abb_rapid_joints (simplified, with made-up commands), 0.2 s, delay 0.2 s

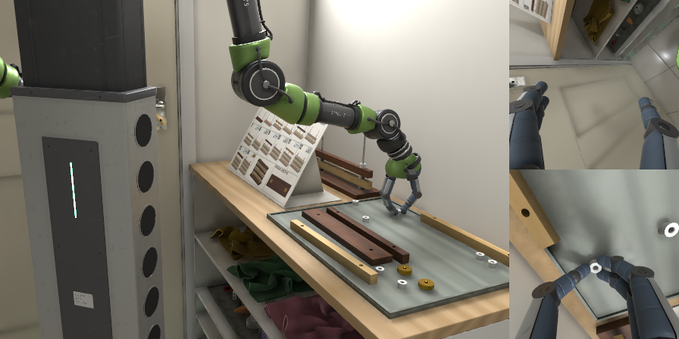R joints 55 5 73 -14 -40 -157, 330 -612 27, 0 0 -100, -35 94 0, 8, tips 0 -14 145, 12 13 146, -12 11 146. L joints -9 -48 111 0 -53 -1, 237 193 66, 75 -13 -64, -63 11 -77, 126, tips 0 75 145, 12 -74 147, -12 -74 147. Torso joints 790. Base. Camera -929 -583 475, 92 27 -28, 29 -96 2
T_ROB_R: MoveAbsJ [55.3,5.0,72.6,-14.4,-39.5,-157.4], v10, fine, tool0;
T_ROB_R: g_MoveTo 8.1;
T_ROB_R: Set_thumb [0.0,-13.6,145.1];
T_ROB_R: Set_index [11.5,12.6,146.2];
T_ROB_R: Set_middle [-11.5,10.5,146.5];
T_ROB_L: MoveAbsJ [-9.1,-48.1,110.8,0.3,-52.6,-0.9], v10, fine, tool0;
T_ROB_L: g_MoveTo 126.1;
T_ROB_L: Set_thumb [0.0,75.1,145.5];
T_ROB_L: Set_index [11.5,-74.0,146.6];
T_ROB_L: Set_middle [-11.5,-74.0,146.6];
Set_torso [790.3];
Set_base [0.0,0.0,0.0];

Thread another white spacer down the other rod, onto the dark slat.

T_ROB_R: MoveAbsJ [49.9,1.5,91.4,-9.4,-61.0,-163.3], v400, fine, tool0;
T_ROB_R: g_MoveTo 0.0;
T_ROB_R: Set_thumb [0.0,-6.3,142.0];
T_ROB_R: Set_index [11.5,5.7,143.7];
T_ROB_R: Set_middle [-11.5,5.4,144.6];
T_ROB_L: Set_thumb [0.0,75.2,145.4];
T_ROB_L: Set_index [11.5,-74.1,146.5];
T_ROB_L: Set_middle [-11.5,-74.1,146.5];
